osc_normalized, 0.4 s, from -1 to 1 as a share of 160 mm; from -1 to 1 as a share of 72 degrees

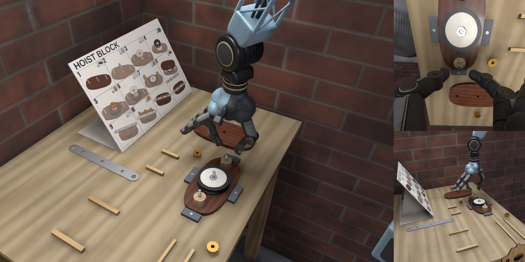R 593 110 99, 1 0 -100, 96 28 1, 38, tips 0 -32 176, 30 125 157, 0 29 178, -30 124 157. Camera 160 645 688, 56 -54 -63, -68 -73 2

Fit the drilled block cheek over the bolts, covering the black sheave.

[-0.003, 0.004, 0.025, 0.000, 0.000, 0.000, 0.50, 0.000, 0.000, 0.000, 0.000, 0.000, 0.000, 0.000, 0.000, 0.000, 0.000, 0.000, 0.000]
